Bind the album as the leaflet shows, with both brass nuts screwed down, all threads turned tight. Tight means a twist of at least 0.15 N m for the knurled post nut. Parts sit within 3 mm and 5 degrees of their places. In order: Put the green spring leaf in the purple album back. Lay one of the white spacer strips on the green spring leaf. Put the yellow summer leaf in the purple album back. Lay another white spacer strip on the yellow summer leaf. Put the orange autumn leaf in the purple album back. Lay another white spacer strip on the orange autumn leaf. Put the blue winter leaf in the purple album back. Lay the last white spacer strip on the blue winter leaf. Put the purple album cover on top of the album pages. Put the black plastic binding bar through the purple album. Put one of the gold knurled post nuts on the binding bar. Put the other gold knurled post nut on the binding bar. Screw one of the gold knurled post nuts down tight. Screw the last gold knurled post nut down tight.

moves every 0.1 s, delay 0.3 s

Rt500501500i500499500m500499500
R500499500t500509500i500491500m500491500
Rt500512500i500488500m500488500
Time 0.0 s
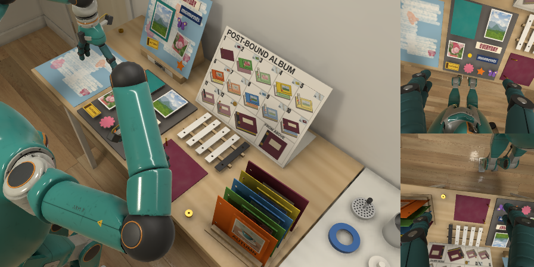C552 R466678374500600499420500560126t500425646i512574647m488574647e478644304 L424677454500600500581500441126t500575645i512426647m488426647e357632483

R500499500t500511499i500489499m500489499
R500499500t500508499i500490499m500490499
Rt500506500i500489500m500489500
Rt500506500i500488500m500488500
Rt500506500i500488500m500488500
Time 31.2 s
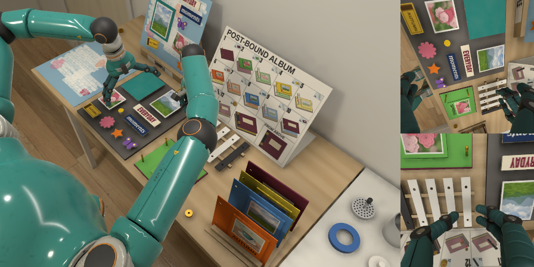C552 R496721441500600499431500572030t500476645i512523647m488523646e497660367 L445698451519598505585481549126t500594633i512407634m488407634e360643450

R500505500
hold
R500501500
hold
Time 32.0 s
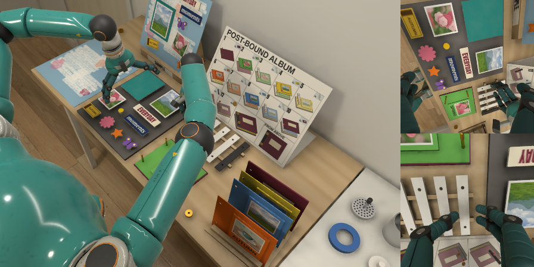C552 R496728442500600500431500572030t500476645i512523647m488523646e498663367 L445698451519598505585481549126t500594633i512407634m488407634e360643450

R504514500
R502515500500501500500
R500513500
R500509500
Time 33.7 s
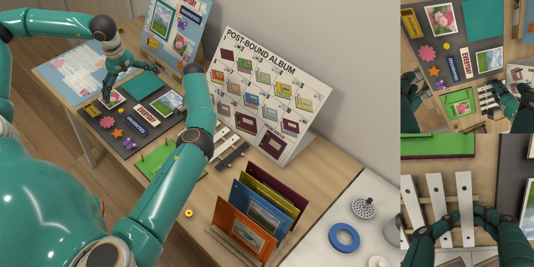C552 R498737441500600499431501573023t500478645i512518647m488519646e498668367 L445698451519598505585481549126t500594633i512407634m488407634e360643450

R499499500t500518493i500486495m500487495
R499496500
R500489500
R500481500
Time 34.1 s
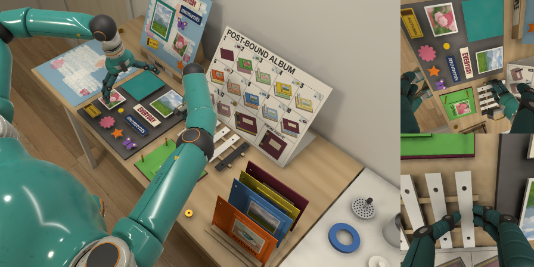C552 R497737441500600499431500573019t500481645i512516646m488517646e498668367 L445698451519598505585481549126t500594633i512407634m488407634e360643450

R497477496
R491477490
R484483481e520479486
R476490472
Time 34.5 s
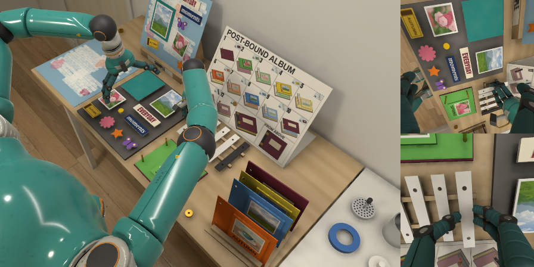C552 R497731441500600500431500573019t500481645i512516646m488517646e499666367 L445698451519598505585481549126t500594633i512407634m488407634e360643450

R470495466
R466498462499501501500
R465500461e514488486
R465502461499501500500
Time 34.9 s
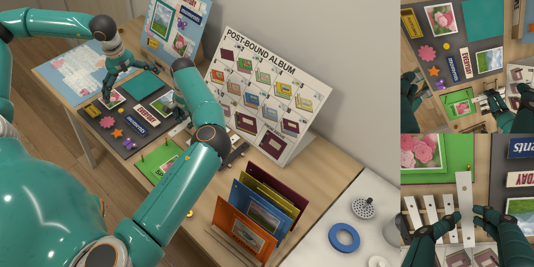C552 R487724430501600500431500573019t500481645i512516646m488517646e509656359 L445698451519598505585481549126t500594633i512407634m488407634e360643450

R469503465
R475504472499501501500
R483503482
R491504490
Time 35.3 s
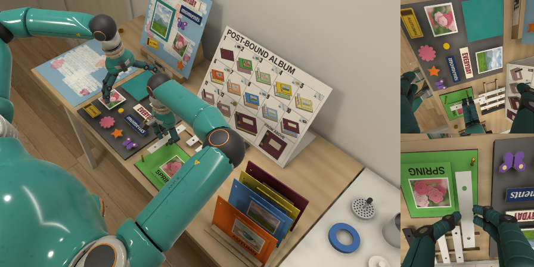C552 R472725413501600500432501574019t500481645i512516646m488517646e514652354 L445698451519598505585481549126t500594633i512407634m488407634e360643450

R496503496
hold
hold
hold
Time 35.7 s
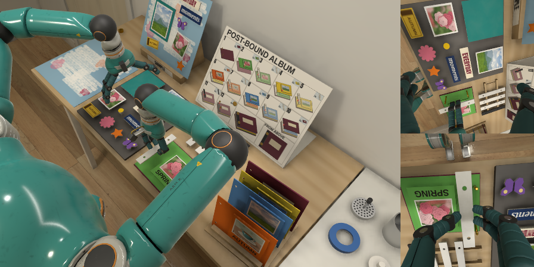C552 R467726408500600500433500574019t500481645i512516646m488517646e515652353 L445698451519598505585481549126t500594633i512407634m488407634e360643450

R499501502
R498501504
R496501507500501500500
R495501509501502499500
R495501508
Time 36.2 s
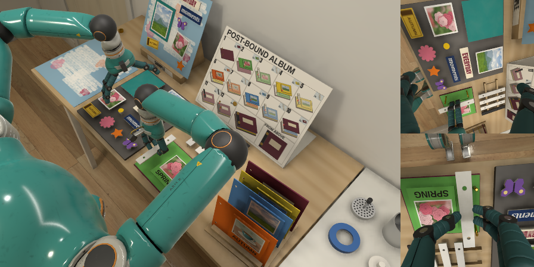C552 R467727409500600499433500574019t500481645i512516646m488517646e514652354 L445698451519598505585481549126t500594633i512407634m488407634e360643450

R497502506
R498503504
R499504502e498498501
R500504500
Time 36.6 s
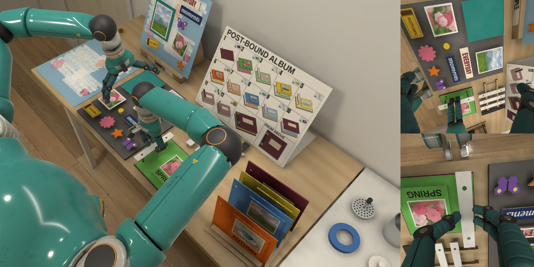C552 R465727412501600500434500575019t500481645i512516646m488517646e512653357 L445698451519598505585481549126t500594633i512407634m488407634e360643450

R500504500
R500504500
R500503500
hold
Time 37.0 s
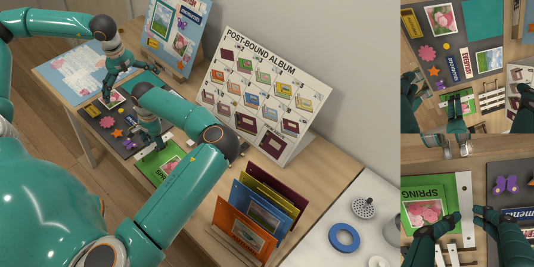C552 R464728413501600500434500575019t500481645i512516646m488517646e511653357 L445698451519598505585481549126t500594633i512407634m488407634e360643450

hold
hold
R501501500
R501502500500501501500
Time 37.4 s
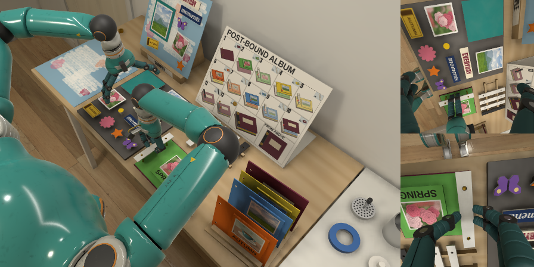C552 R464730413501600500434500575019t500481645i512516646m488517646e511653357 L445698451519598505585481549126t500594633i512407634m488407634e360643450

R500505500
R500508500
R500510499
R500510500
R500509500
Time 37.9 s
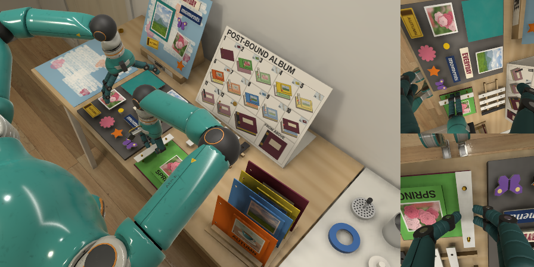C552 R464732413500600500435500576019t500481645i512516646m488517646e511655357 L445698451519598505585481549126t500594633i512407634m488407634e360643450

R500506500
hold
hold
hold
